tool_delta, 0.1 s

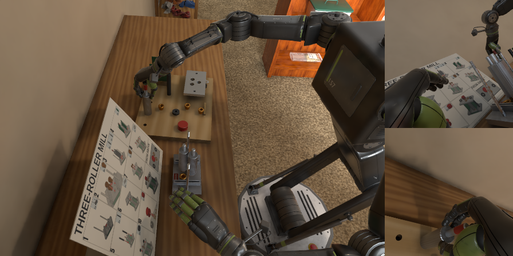R -138 717 803, 0 100 0, -93 0 38, 23, tips 15 29 123, 24 66 125, 5 67 125, -9 40 59, -21 39 53. L 29 732 358, -54 60 59, 48 80 -36, 96, tips 15 12 123, 21 -106 124, 4 -106 125, -13 -107 122, -28 -104 102. Base. Camera 839, 4 74 67, 100 -5 0

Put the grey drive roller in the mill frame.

R500500489500500500485t505533486i497482494m500484494r500501499l500501499 L500500500t500500500i500500500m500500500 B500500500
